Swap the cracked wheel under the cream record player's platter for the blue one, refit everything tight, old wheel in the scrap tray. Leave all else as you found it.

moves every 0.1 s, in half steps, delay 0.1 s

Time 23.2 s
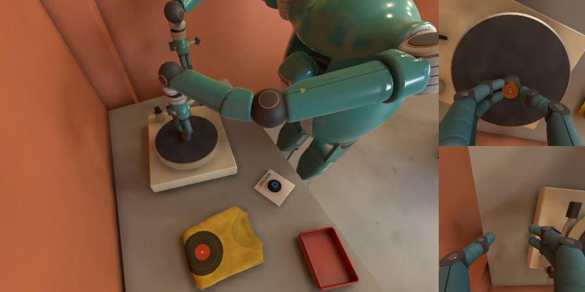C550 R454626468500600500536500407056t500463646i512536647m488536647e502553523 L459639387500600500552500415024t500520646i512479647m488478647e523582348

Lt500504500m500499500
hold
L500500500500508500500t500501500i500499500m500501500
L498500499500548500500e499502502
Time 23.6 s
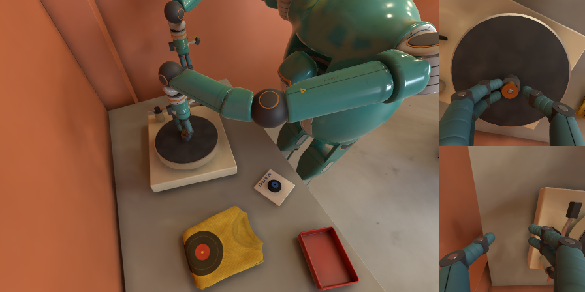C550 R454627468500600500536500407056t500463646i512536647m488536647e502553523 L459639387500600500552500414032t500525646i512476647m488476647e523582348

L496500501500590500500m500499500
L496500501500610500500t500501500
L496498501499614502500
L498500499499616502500
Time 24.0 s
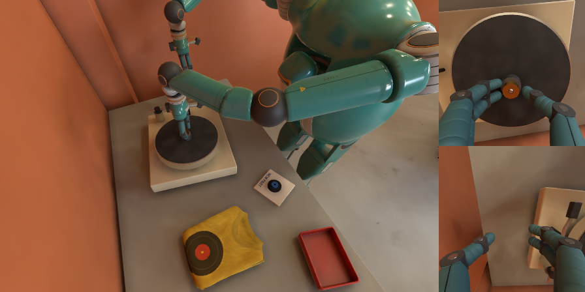C550 R454626468500600500536500407056t500463646i512536647m488536647e502553523 L458639387500600500489500401033t500526646i512475647m488475647e522580348

L499500502500616500500
L499498502500616500500
L499500502500616500500
L500500500500616500500
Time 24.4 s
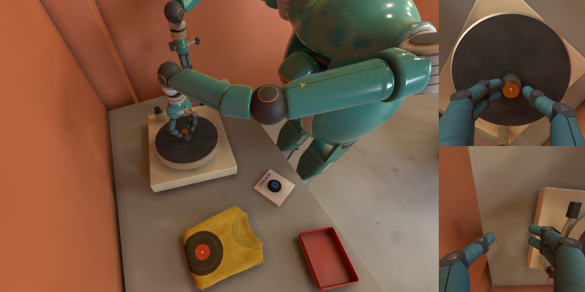C550 R454626468500600500536500407056t500463646i512536647m488536647e502553523 L458639387500600500417500444034t500526646i512475647m488475647e522578348

L500500500500616500500
L500500500499614502500
L500500500499614502500
L500498500498616499500
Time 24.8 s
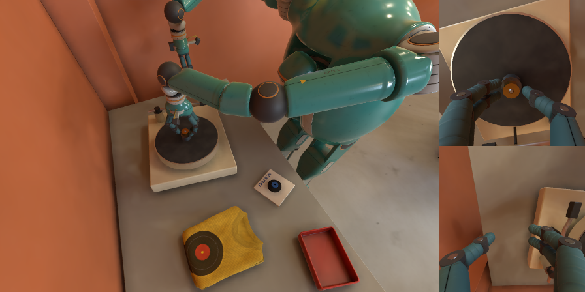C550 R454626468500600500536500407056t500463646i512536647m488536647e502553523 L458639387500600501401500516034t500526646i512475647m488475647e522577348

L499500502498616499500e498500506
L501500502500616500500
L502500501500614500500
L500498500500616500500
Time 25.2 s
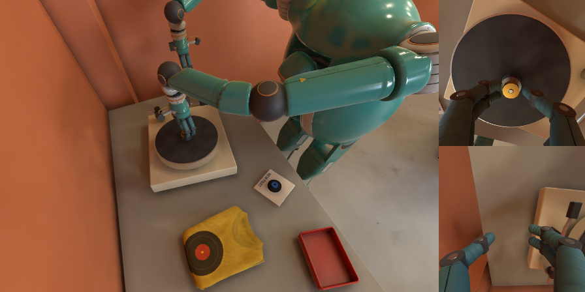C550 R454627468500600500536500407056t500463646i512536647m488536647e502553523 L459639387500600500457500590034t500526646i512475647m488475647e521576348

L502500501500616500500
L500500500500616500500
L500500500500616500500
L502500501500614500500
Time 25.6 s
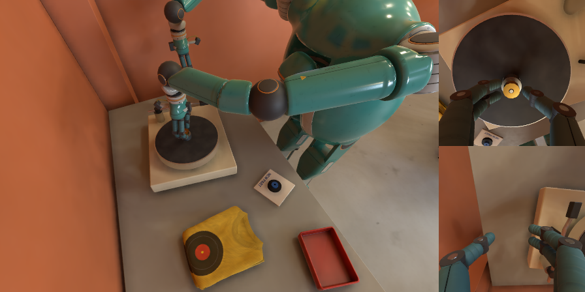C550 R454626468500600500536500407056t500463646i512536647m488536647e502553523 L459639387500600500541500591034t500526646i512475647m488475647e521574348

L502500499500616500500t500499500i500501500
L501500498500616500500t500495498i500504499m500503499
L499500498500614500500t500499500i500501500m500501500
L499500498500614500500t500494498i500504499m500505499
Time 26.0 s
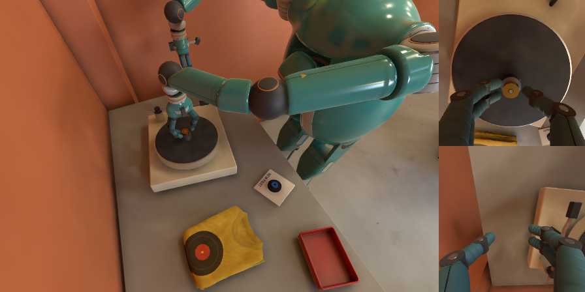C550 R454626468500600500536500407056t500463646i512536647m488536647e502553523 L459639387500600500592500538032t500525645i512476647m488475646e521574347

L501500498500608500500t500498501i500503501m500503501
L500500500500568500500t500496500i500504500m500504500
L500498500500524500500t500497501i500504500m500504500
L500500500500504500500t500496500i500505500m500505500
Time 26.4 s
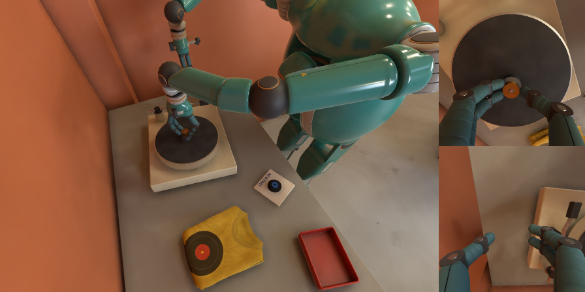C550 R454626468500600500536500407056t500463646i512536647m488536647e502553523 L459639387500600500595500467024t500521645i512480647m488479647e521573347

Lt500500501i500501500m500501500
L500500500t500484493i500512496m500512496
Lt500470483i500523489m500523489
Lt500466479i500526487m500527487
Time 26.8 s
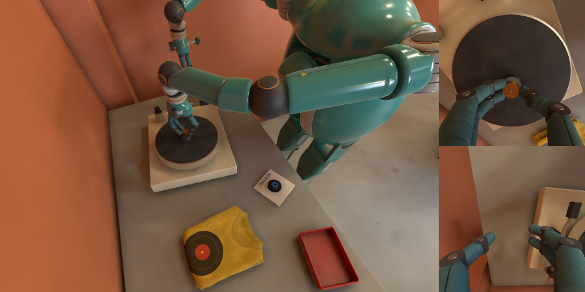C550 R454626468500600500536500407056t500463646i512536647m488536647e502553523 L459639387500600500594500467018t500518645i512483646m488482646e521573347

L498498499500492500500t500470483i500523489m500524489
L498498499500452500500t500470483i500524489e501506502
L498498501500410500500t500469483i500525489m500524490
L498498501500388500500
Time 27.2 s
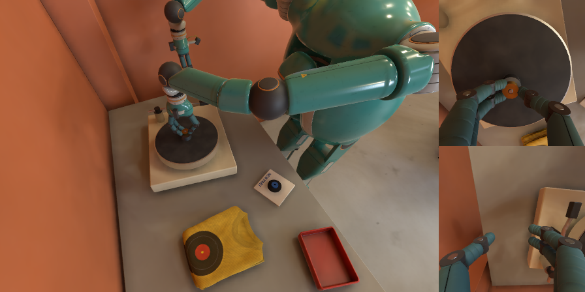C550 R454626468500600500536500407056t500463646i512536647m488536647e502553523 L459639387500600500600500490015t500517644i512484645m488484645e521574347

L498498501500384500500
L498498501500384500500
L498498499500384500500t500471484i500522490m500522490
L498498499500384500500t500472485m500521491
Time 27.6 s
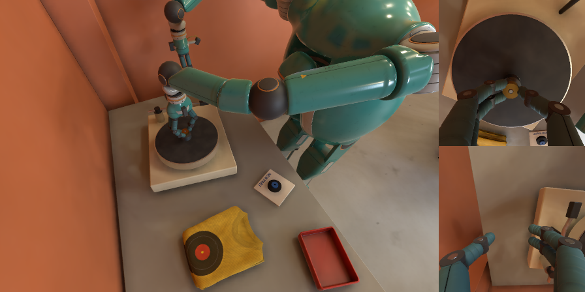C550 R454626468500600500536500407056t500463646i512536647m488536647e502553523 L459639387500600500565500576015t500517644i512485646m488484646e521574348

L498498499500382500500t500473486i500521491m500520491
L498498499500382500500e501510502
L498498499502384501500i500520491
L498498499502384501500
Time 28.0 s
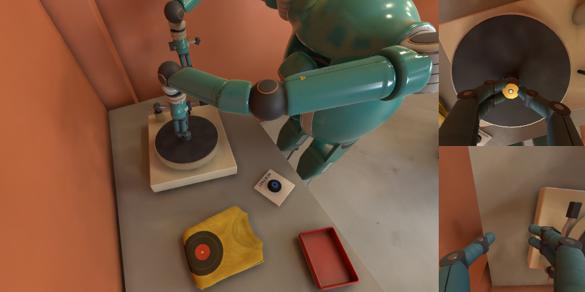C550 R454627468500600500536500407056t500463646i512536647m488536647e502553523 L459639388500600500495500600015t500517644i512485646m488484646e521575348

L498498499500384500500
L499498498500384500500
L499498498500384500500t500474487m500519492
L499498498502384501500
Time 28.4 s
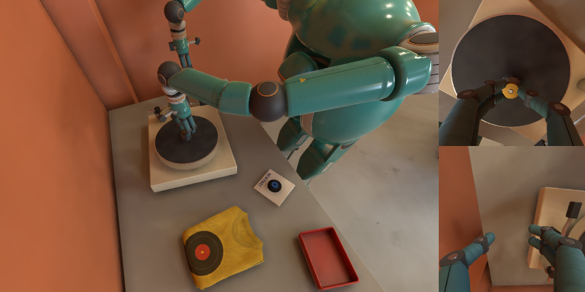C550 R454626468500600500536500407056t500463646i512536647m488536647e502553523 L458639387500600500415500552016t500517644i512485646m488484646e521577348

L501498498502386501500
L501498498500386500500
L501498498500384500500
L501498498500384500500e503512503
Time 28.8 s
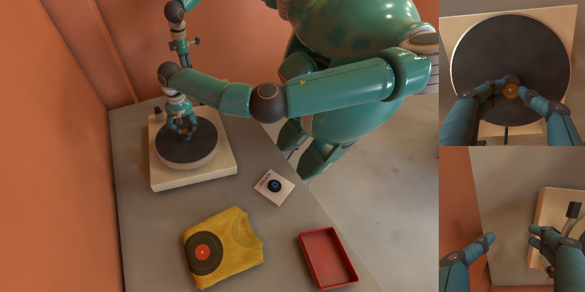C550 R454626468500600500536500407056t500463646i512536647m488536647e502553523 L458639387500600500405500470016t500517644i512485646m488484646e522577348

L501498498502384501500
L500498500502384501500
L500498500500384500500
L502498501500384500500t500475488i500519492
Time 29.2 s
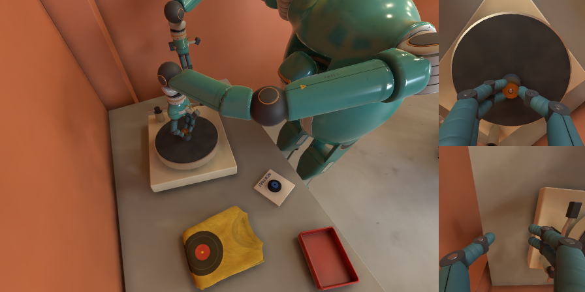C550 R454626468500600500536500407056t500463646i512536647m488536647e502553523 L458639387500600500462500408016t500517644i512485646m488484646e522580348

L502498501500386500500
L502498501500384500500
L500498500500392500500
L500498500500432500500
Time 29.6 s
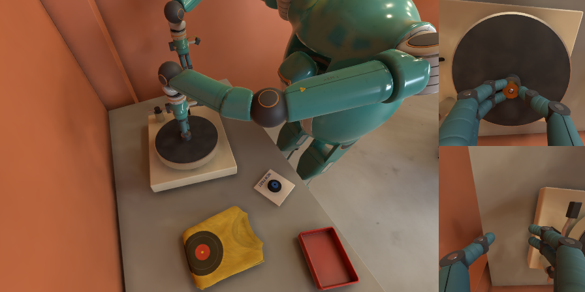C550 R454626468500600500536500407056t500463646i512536647m488536647e502553523 L459639387500600500543500410016t500517644i512485646m488484646e523581348

L500498500500476500500
L500498500500496500500
hold
Lt500481492i500514495m500514495
Lt500493498i500505499m500505499
Lt500501500i500499500m500499500
Lt500502500i500498500m500498500
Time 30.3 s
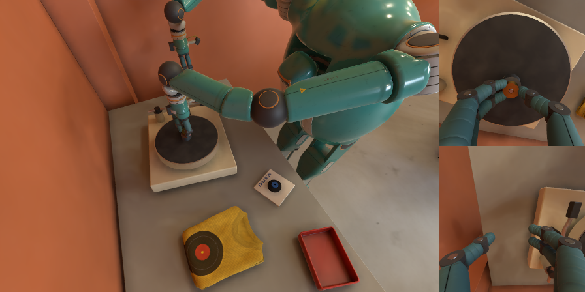C550 R454626468500600500536500407056t500463646i512536647m488536647e502553523 L459639387500600500552500415018t500519645i512484646m488483646e523581348

Lt500503499i500497499m500497499
Lt500503499i500497499m500497499
hold
Lt500501500i500498500m500498500
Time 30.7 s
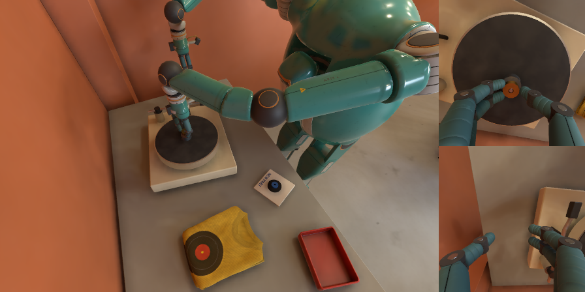C550 R454626468500600500536500407056t500463646i512536647m488536647e502553523 L459639387500600500552500415024t500522644i512481646m488480646e523581348

L500500500500508500500t500502501i500496501m500496501
L500500500500548500500t500503501i500496501
L498500499500590500500t500503501i500496501
L498500499500610500500m500498500
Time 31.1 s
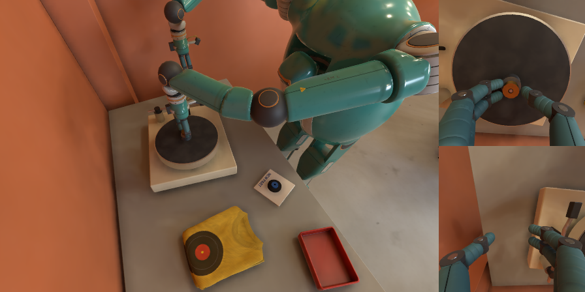C550 R454627468500600500536500407056t500463646i512536647m488536647e502553523 L459639387500600500530500405030t500524645i512477646m488477646e523581348

L498500499500614500500
L500500500500616500500t500501500m500499500
L500500500500616500500e499498502
L498498501500616500500
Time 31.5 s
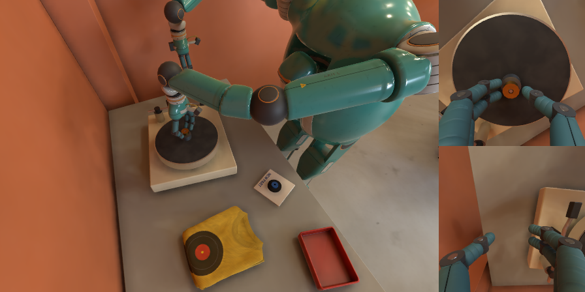C550 R454626468500600500536500407056t500463646i512536647m488536647e502553523 L458639387500600500439500421033t500526645i512476647m488475646e522579348

L499500502500616500500
L499500502499614502500
L500500500499616502500
L500498500500616500500
